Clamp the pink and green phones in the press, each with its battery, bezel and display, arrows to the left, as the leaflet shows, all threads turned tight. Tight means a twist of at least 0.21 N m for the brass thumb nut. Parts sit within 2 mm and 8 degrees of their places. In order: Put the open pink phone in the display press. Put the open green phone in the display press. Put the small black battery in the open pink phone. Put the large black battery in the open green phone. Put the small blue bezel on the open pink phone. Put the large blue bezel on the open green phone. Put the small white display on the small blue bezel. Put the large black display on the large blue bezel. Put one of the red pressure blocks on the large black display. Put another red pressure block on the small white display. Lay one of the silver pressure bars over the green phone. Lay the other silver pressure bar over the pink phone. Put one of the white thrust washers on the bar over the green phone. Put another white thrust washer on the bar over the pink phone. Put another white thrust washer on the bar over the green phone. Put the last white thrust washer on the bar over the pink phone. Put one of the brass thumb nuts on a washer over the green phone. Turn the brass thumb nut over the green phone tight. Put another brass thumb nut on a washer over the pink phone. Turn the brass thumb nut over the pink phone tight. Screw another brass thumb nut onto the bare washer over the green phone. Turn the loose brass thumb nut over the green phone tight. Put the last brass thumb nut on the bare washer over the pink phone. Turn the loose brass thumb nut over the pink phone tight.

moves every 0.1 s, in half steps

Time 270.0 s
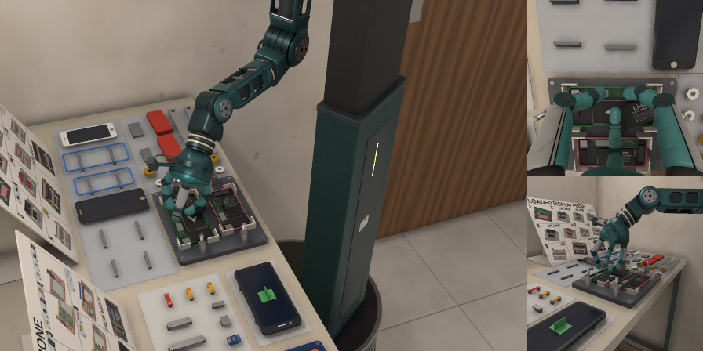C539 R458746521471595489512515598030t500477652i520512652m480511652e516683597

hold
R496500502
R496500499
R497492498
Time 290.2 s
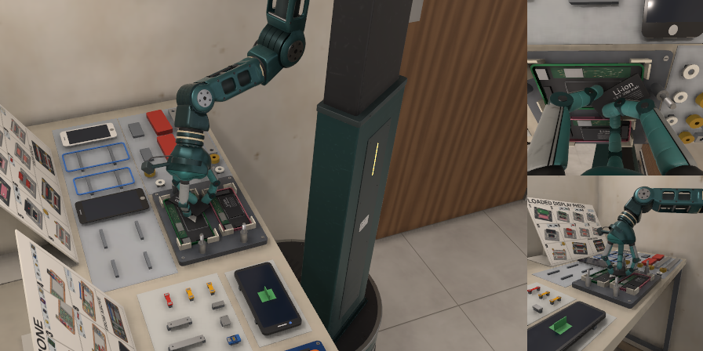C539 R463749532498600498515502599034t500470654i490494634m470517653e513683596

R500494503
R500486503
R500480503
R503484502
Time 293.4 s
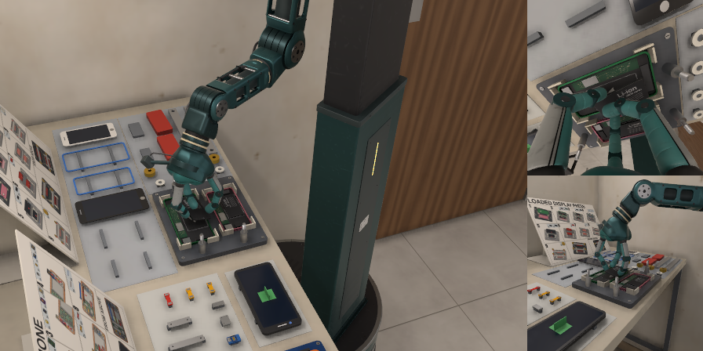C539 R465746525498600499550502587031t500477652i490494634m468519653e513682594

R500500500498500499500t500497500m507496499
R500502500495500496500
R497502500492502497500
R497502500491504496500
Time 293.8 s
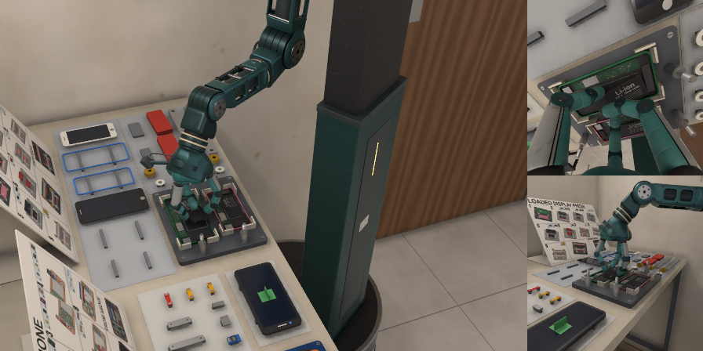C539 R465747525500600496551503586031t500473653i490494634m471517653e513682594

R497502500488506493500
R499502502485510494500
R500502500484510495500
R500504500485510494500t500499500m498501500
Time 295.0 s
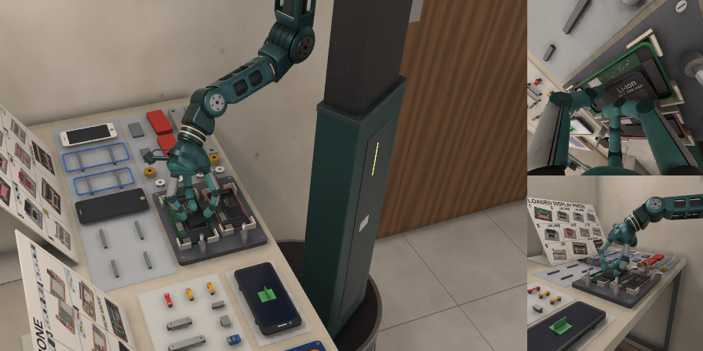C539 R465748524507592461570523567031t500473652i490494634m471517652e519683602

R503504500491506498500
R503502500494504498500m501500500
hold
hold
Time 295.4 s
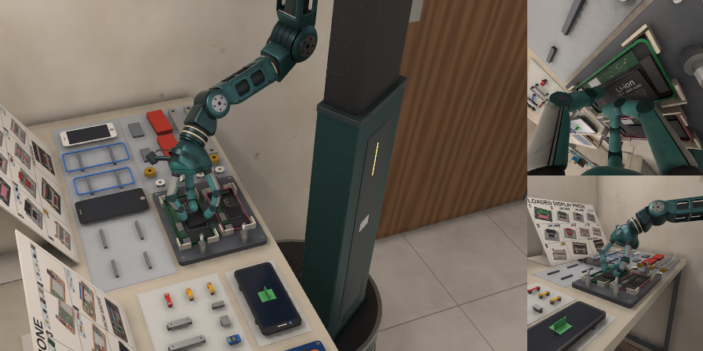C539 R466749523507590457573525564031t500473652i490494634m471517652e520683603

hold
hold
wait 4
R497498498499496504500
R495498496498492509500
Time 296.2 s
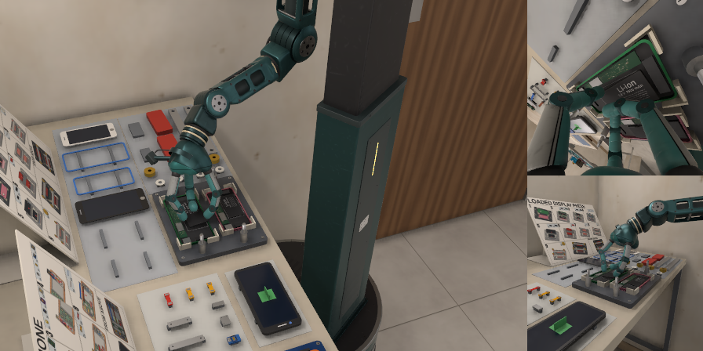C539 R465749523506590456571527565031t500473652i490494634m472516652e520683603

R492496494498486513500
R490494493497480518500
R488492489497476520500
R488492489499478522500
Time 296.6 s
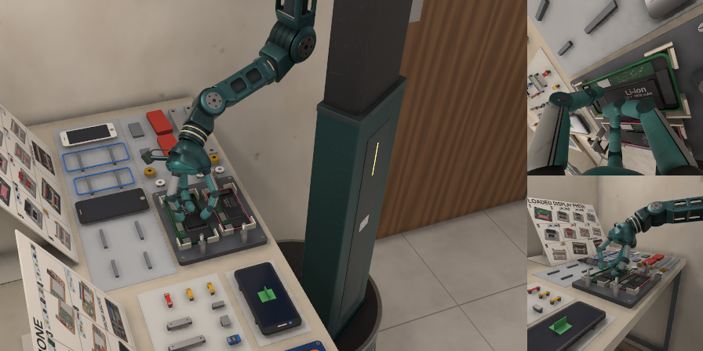C539 R463747521501589455557537574031t500473652i490494634m472516652e520683603

R490492493501484516500
R497496498501490508500
R498502499499494504500
R500508500
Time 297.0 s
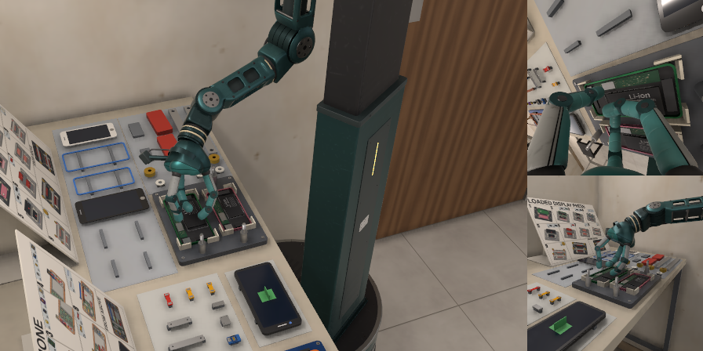C539 R462747520498589455549540578031t500473652i490494634m472516652e519683602

R500508500
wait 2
Rm499500500
R500502497m499501501
hold
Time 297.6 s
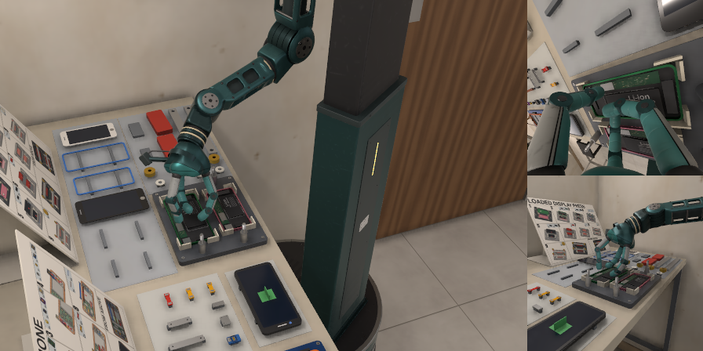C539 R462748520498589455549540578031t500473652i490494634m472516652e519683602

R499502494
R499504494m498501501
R498504493
R499504494
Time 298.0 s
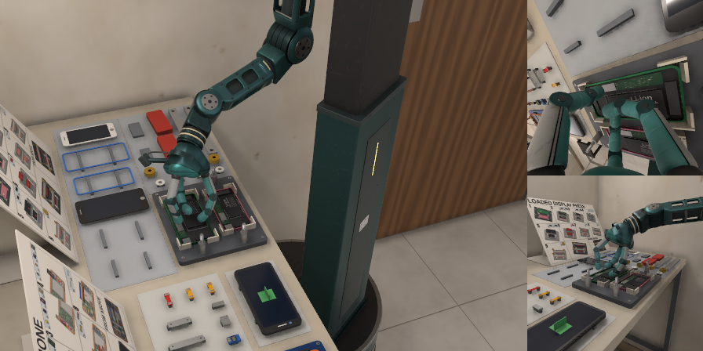C539 R462748519498589455549540578031t500473652i490494634m471517653e518683601

R500506493m498501501
R499506494
R498506496
hold
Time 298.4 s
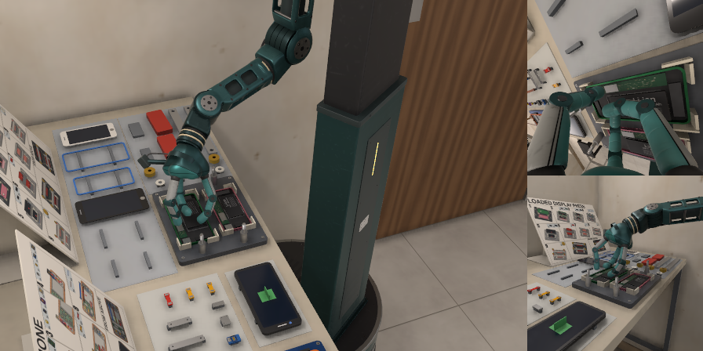C539 R462748518499589455549540578031t500473652i490494634m471517652e517683600

hold
hold
R500500500
R500496500
R501490498
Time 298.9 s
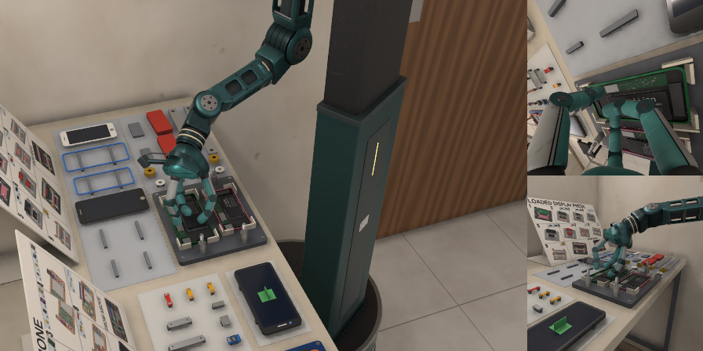C539 R462748518498589455549540578032t500473652i490494634m470517653e517683600

R500484500m501500499
R500488500
Rm501499499
hold
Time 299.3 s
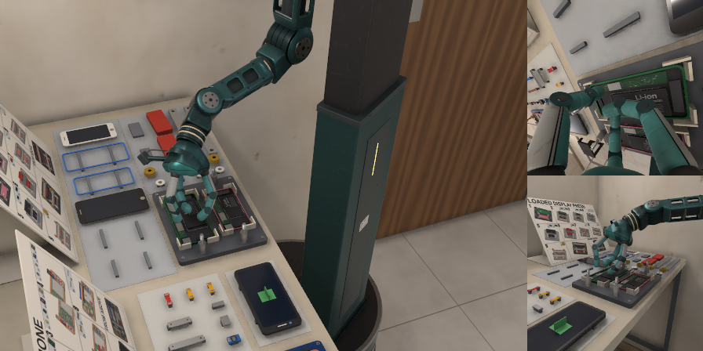C539 R462746518498589455549540578031t500472652i490494634m471517652e518683601

hold
hold
hold
hold
R496500505
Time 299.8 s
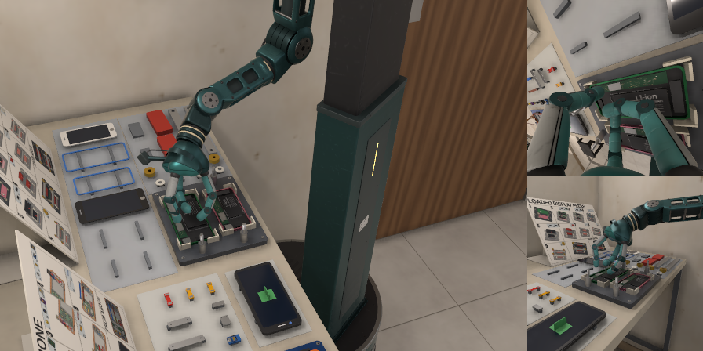C539 R462746518498589455549540578031t500472652i490494634m471517652e518683601

R492502511
R486504519
R482506527
R482506527
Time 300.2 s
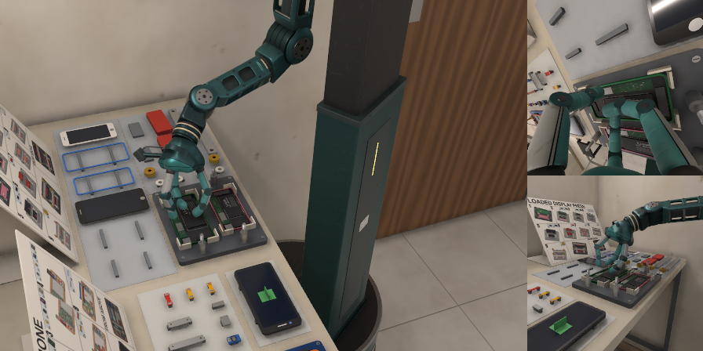C539 R458746523498589455549540578031t500472652i490494634m471517652e518683601

R484506521
R492506511
R498508503
R500508500
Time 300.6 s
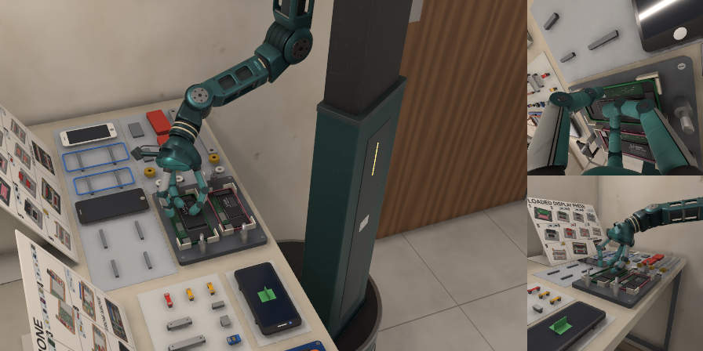C539 R457748525498589455549540578031t500472652i490494634m471517652e518683601

R500508500
Rm500500501
Rm500500502
R498508499
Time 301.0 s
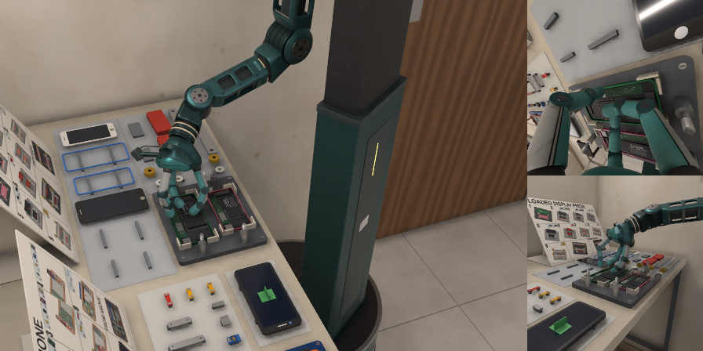C539 R457748525499589455549540577031t500472652i490494634m472516652e517683601

R500508497m499500503
R501508496
R502508494m498501502
R502510491m497502502
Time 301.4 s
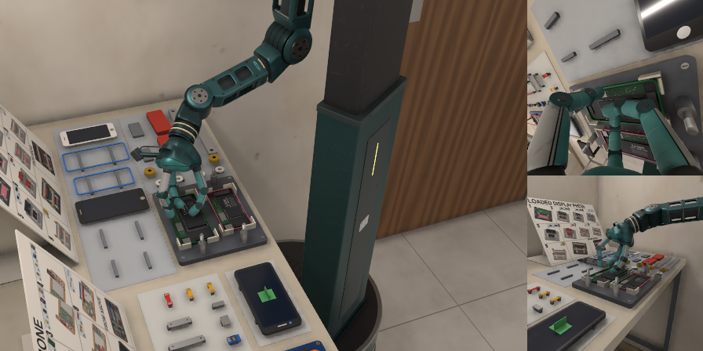C539 R457748524499589455549540577030t500472652i490494634m473516653e517683600

R502510491m495503501
R503510492m494503500
R505510494m493504500
R505508494m492504500
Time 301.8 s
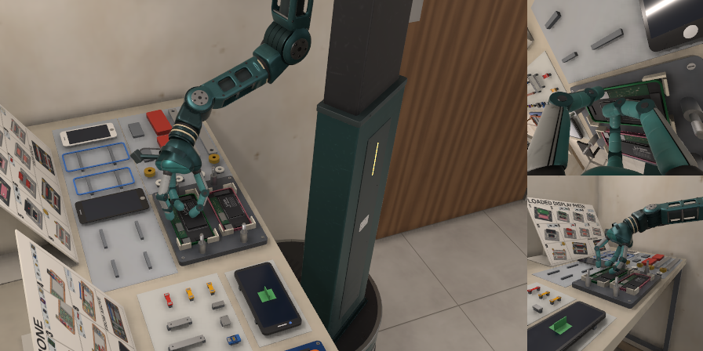C539 R457748523498589455549540577031t500472652i490494634m472516651e516683600

R505508494m492505502
Rm493504503
R504506498m497502503
Rm500500503
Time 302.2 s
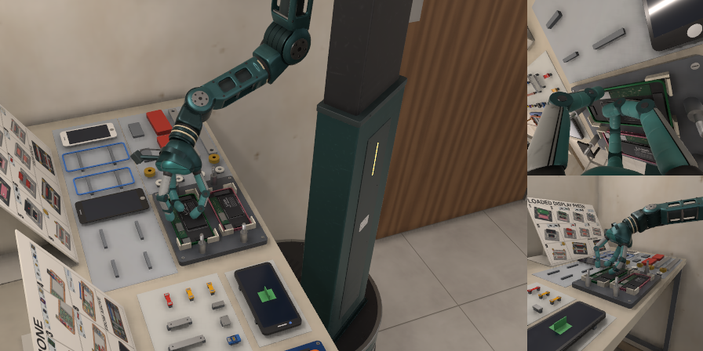C539 R457748522498589455549540577032t500473652i490494634m471517652e516683600

Rm502499502
Rm503498502
Rm502499502
Rm501500502
Rm499501502
Rm497502501
Rm495503501
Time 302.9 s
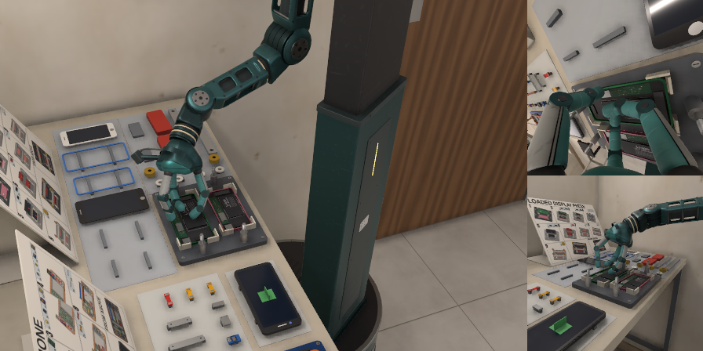C539 R458748522499589455549540577030t500473652i490494634m473516653e516683600

Rm494504500
R501502498m493504500
R502492501m493504500
R501486506
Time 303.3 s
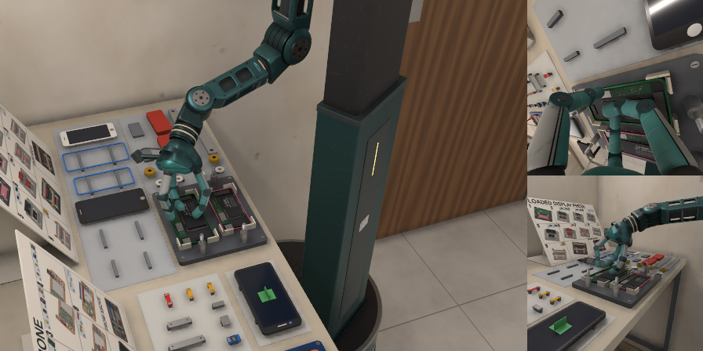C539 R457747522498589455549540578035t500473652i490494634m466519652e517683600

R496484512500496500500m501499500
R488490529500490500500m505497500
R479496544500486500500
R475498554500482500500
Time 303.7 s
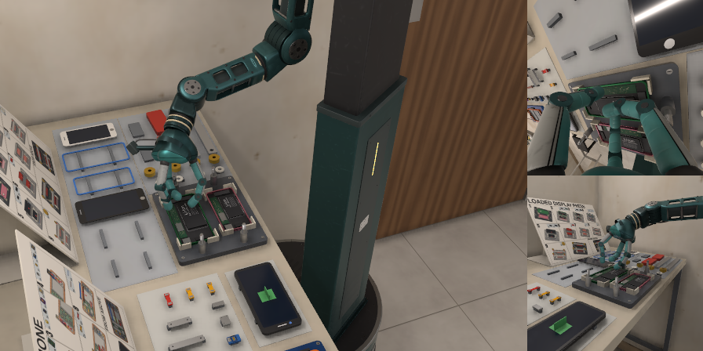C539 R455745529502589455543540581032t500472652i490494634m470517652e517683601

R475500554500482500500m502499500
R482500541500486500500
R489502524502492501500
R496508509502496501500
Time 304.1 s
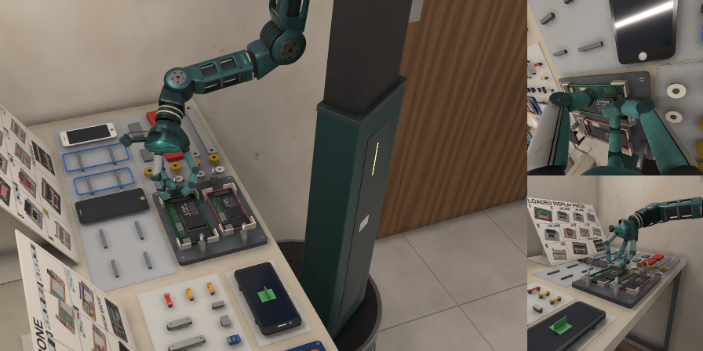C539 R451745537505589456535540585031t500473652i490494634m471517652e514683600

R500514503
R500514500
R499512502
R498508499
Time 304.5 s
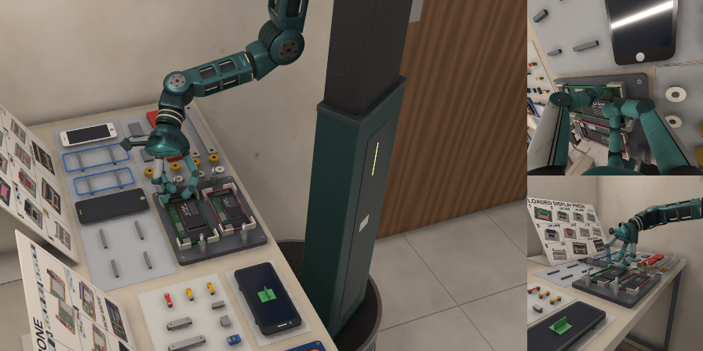C539 R451748537505590456535540585031t500473652i490494634m471517652e513683600

hold
R501500498
R502500497
R504502495
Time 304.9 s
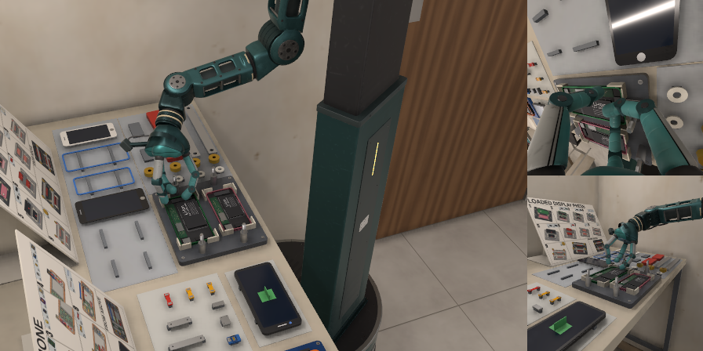C539 R451748536505590456535540585031t500473652i490494634m472516652e513683600

R505502494
R505500494
R503500492m499501501
R503500492
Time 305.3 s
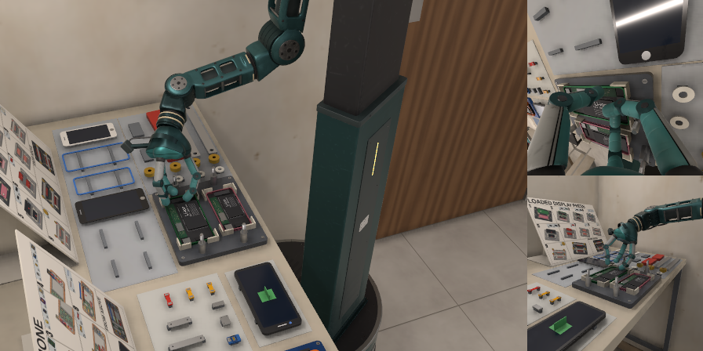C539 R452748535505590456535540585031t500473652i490494634m471517653e513683600

R502502494
R502500497
R501500498
Rm501500499
R501500498
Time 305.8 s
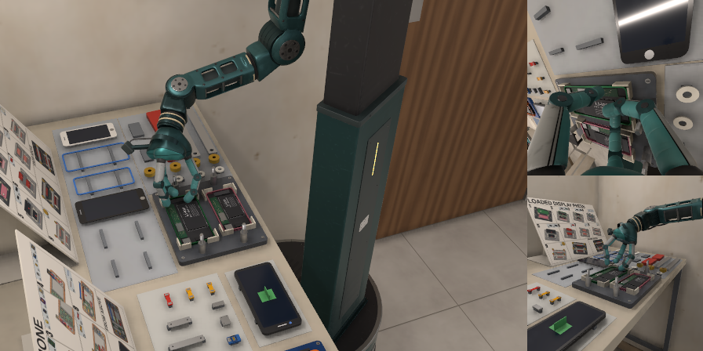C539 R453748534505590456535540585031t500473652i490494634m471517653e513683600

R501496496
R504492491
R508484483
R510478477
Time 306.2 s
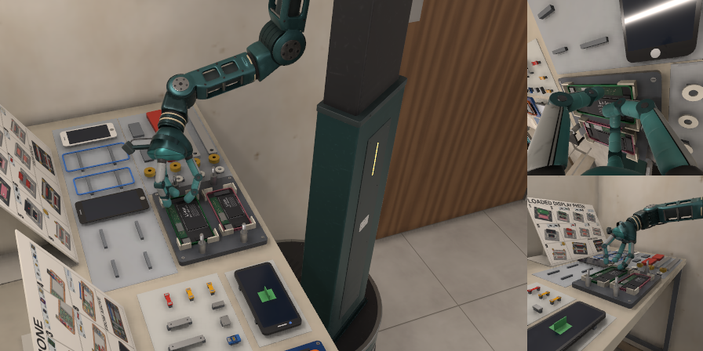C539 R454746532505590456535540585031t500473652i490494634m472516652e514683600

R510478477
R508482483
R504490491
hold
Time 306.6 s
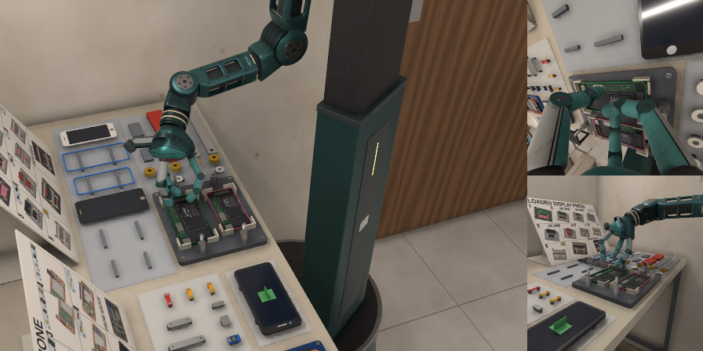C539 R455743528505590456535540585031t500473652i490494634m472516652e515683600

hold
hold
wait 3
R495486504501500498500
R486474509504498501500
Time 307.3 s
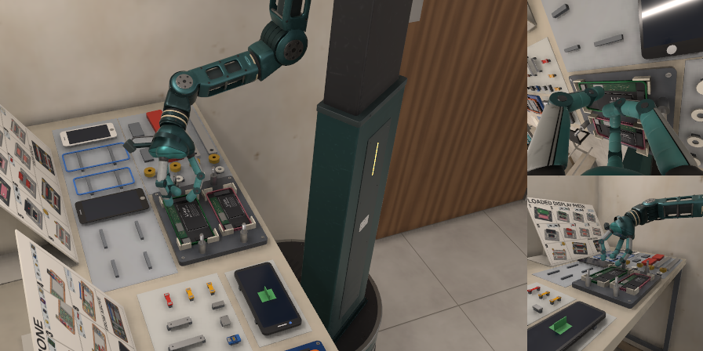C539 R455742529506590456535539585031t500473652i490494634m472516652e514683600

R462478524512494504500
R439490541521490506500
R418498556525488506500
R407500563530488507500
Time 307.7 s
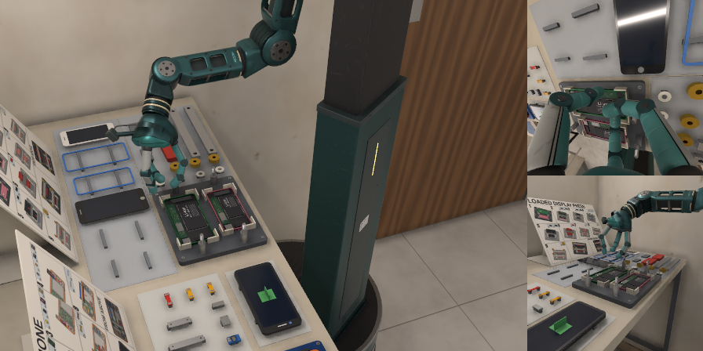C539 R443739537504595468528529591031t500473652i490494634m472516652e506682597

R403500565532486507500
R406502565532486507500
R411520561531488506500
R424538555526490505500
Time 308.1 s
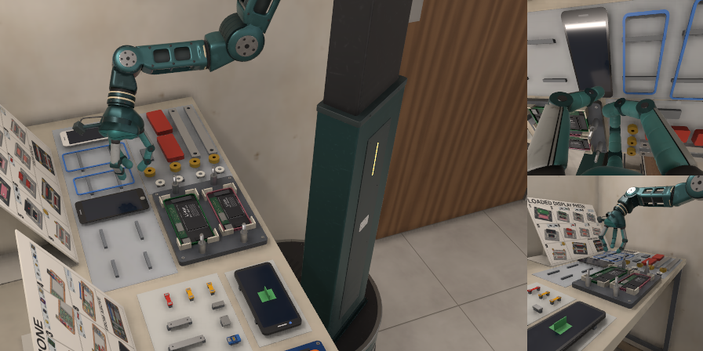C539 R423741551502600491518509598031t500473652i490494634m472516652e488676593

R447538538519492504500
R470528520510496503500
R490514507
R499504502502500501500
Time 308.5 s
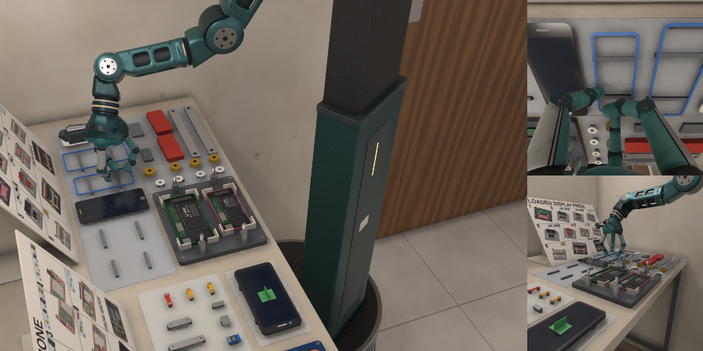C539 R415747557501600500514500599031t500473652i490494634m472516652e478672591

hold
hold
Rt500487500i505503507m508495501
Rt500482501i512507511
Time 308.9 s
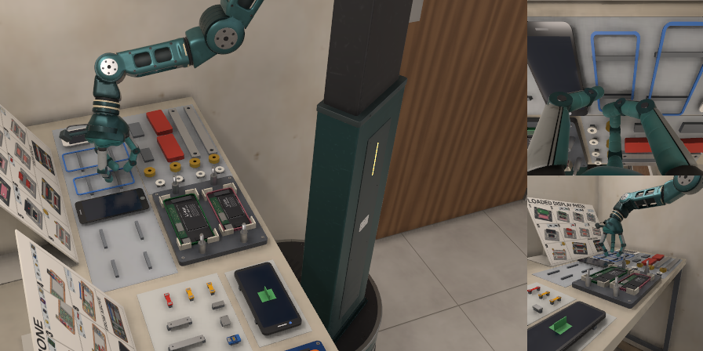C539 R415747557500600500514500599031t500470652i491495635m473516652e479672591

Rt500482500i512507510m515492494
R500498500t500486500i513507509m515492494
Ri512507507m514492493
Ri512507506m513492492
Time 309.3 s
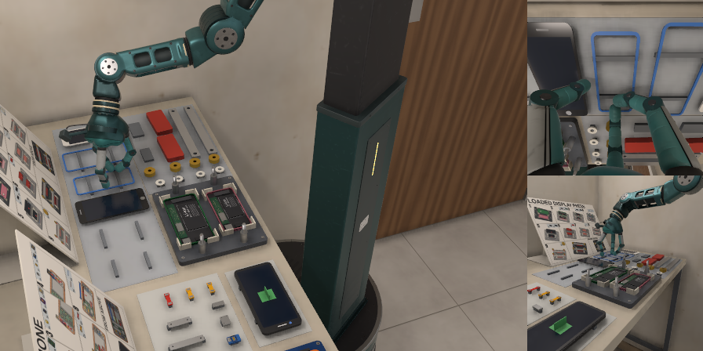C539 R415747557500600500514500599030t500449653i506504648m490506647e479672591

Ri511506504m513493491
Ri511506503m511493492
Ri510506502m510494493
Ri511506502m508495495
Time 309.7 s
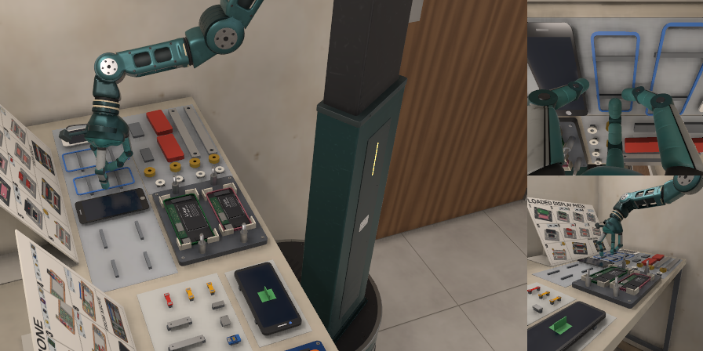C539 R415747557500600500514500599036t500448653i520511652m504498637e479672591

Ri511506501
Ri511506501m503498498
Ri509505500
Ri511506500
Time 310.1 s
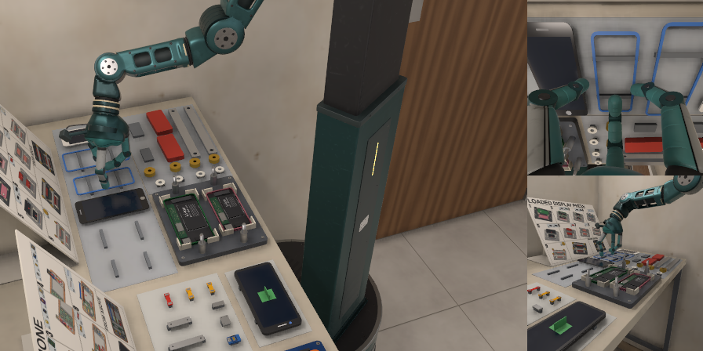C539 R415747557500600500514500599050t500448653i532518653m509495634e479672591

Ri511506500
Ri510506499
hold
hold
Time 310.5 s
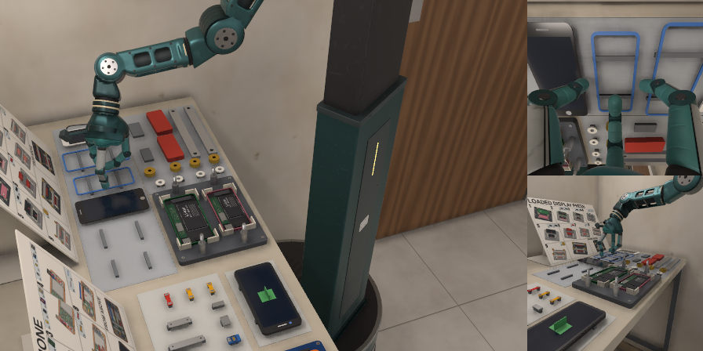C539 R415747557500600500514500599059t500448653i543525653m510495634e479672591

hold
hold
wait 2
R500508500
R500516500
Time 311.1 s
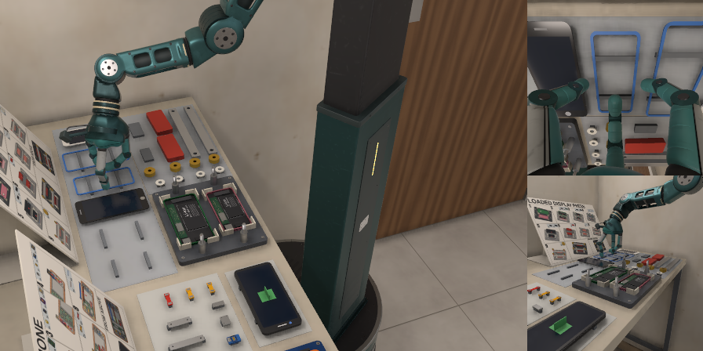C539 R415749557500600500514500599060t500448653i545526652m510495634e478672591

R499524502
R499526502
R499518502
R502510501
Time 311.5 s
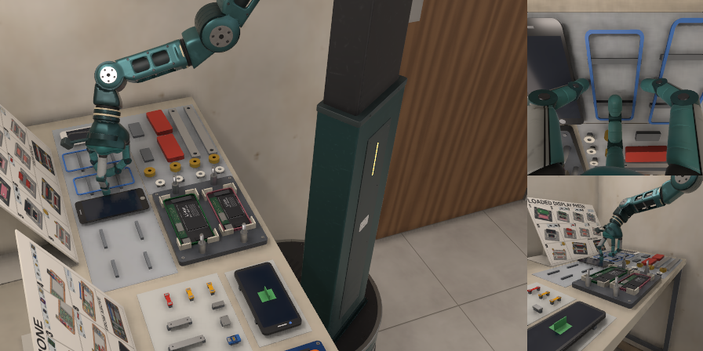C539 R415753557500600500514500599060t500448653i545526652m510495634e476670591

hold
hold
Rt500507500i499500501
Ri496498500
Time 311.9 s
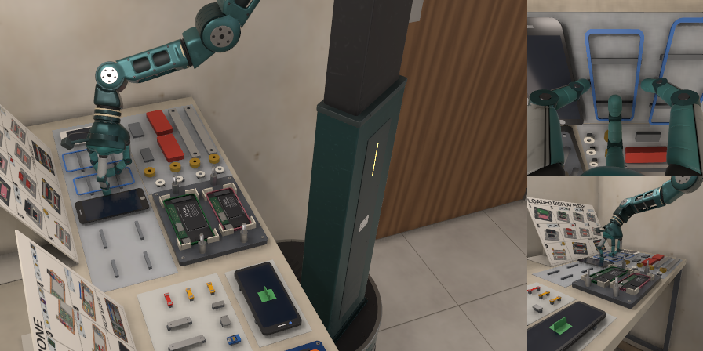C539 R415753557500600500514500599057t500451653i545526652m510495634e476670591

Rt500506500
hold
Rt500503500
Rt500504499
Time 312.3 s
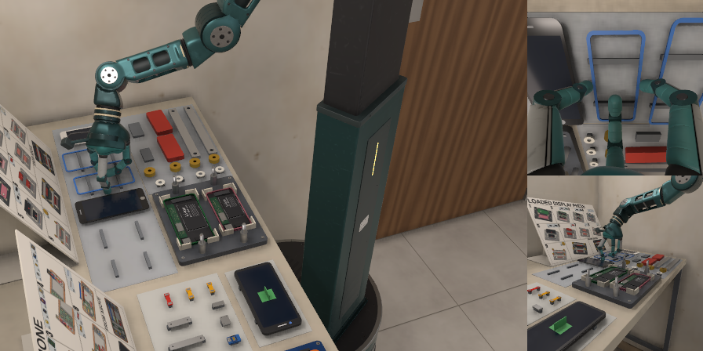C539 R415753557500600500514500599054t500455653i543525652m510495634e476670591

Rt500505499
R500502500
hold
Rt500502500
Rt500501500
Rt500500501
R500500500t500499500
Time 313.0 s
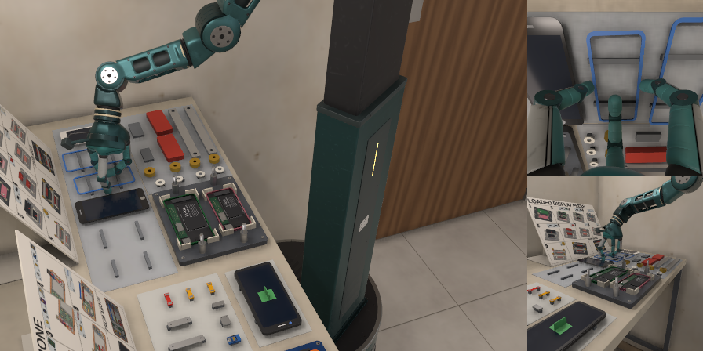C539 R415753557500600500514500599053t500456653i543525652m510495634e476670591

R500488500
R500476500
R498472499
R500476500t500502500i498499500
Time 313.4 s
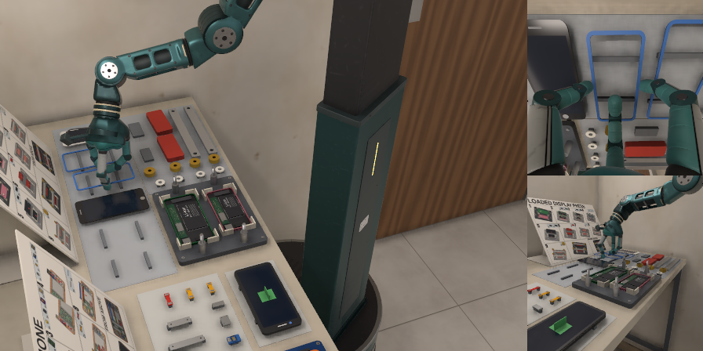C539 R415749557500600500514500599053t500455653i542524652m510495634e478672591

R500486500t500503500i497498500
hold
Rt500503499
Rt500503499
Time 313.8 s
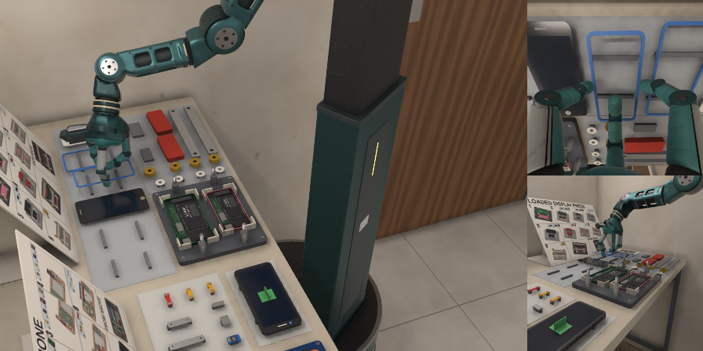C539 R415748557500600500514500599053t500456653i542524652m510495634e479672591

hold
hold
hold
R504490498500498500500
